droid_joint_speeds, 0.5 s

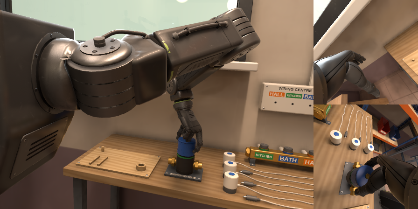R joints 117 45 -140 92 103 -80 163, 503 -337 103, 17 22 -96, -57 -77 -28, 67, tips 12 1 105, 20 81 105, 5 80 105, -9 35 47, -19 35 43. L joints 121 46 -113 111 75 -67 69, 544 164 259, 0 0 -100, -100 0 0, 81, tips 13 10 103, 18 -89 104, 3 -90 105, -11 -90 102, -24 -88 86. Torso joints 640. Base. Camera -262 -338 387, 97 14 -20, 15 -99 5

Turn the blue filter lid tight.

[0.06, 0.36, 0.08, 0.37, -0.74, 0.38, -1.75, 0.08, 0.002, 0.003, 0.001, 0.000, -0.002, 0.000, 0.002, -0.003, 0.000, 0.000, -0.001, 0.009, 0.000, -0.002, 0.004, 0.00, 0.00, 0.00, 0.00, 0.00, 0.00, 0.00, 0.00, 0.000, 0.000, 0.000, 0.000, 0.000, 0.000, 0.000, 0.000, 0.000, 0.000, 0.000, 0.000, 0.000, 0.000, 0.000, -0.001, 0.000, 0.000, 0.000]
